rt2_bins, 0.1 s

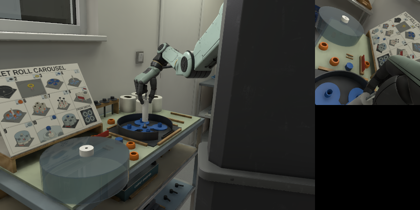R 582 377 1039, -1 -1 -100, -69 73 0, 12, tips 20 34 149, 22 76 150, 8 54 76, -13 52 67. Base. Camera -535 151 1342, 95 14 -27, 16 -99 5

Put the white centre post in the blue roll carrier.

0 128 128 127 128 128 128 255 128 128 128 128 128 128 128 128 128 128 128 128 128 128 128
